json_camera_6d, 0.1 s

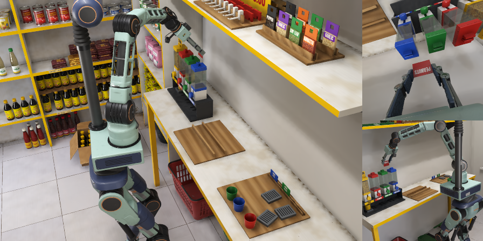R 96 -382 2064, 64 49 59, -35 -51 79, 57. Base. Camera 1226, -3 -83 -56
{"arm": {"position": [0.096, -0.382, 2.064], "rotation": [-0.685, 0.711, 0.158, -0.346, -0.509, 0.788], "gripper": 0.057}, "base": [0.000, 0.000, 0.000]}

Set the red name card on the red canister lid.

{"arm": {"position": [0.070, -0.411, 2.104], "rotation": [-0.683, 0.713, 0.160, -0.349, -0.511, 0.785], "gripper": 0.053}, "base": [0.000, 0.000, 0.000]}
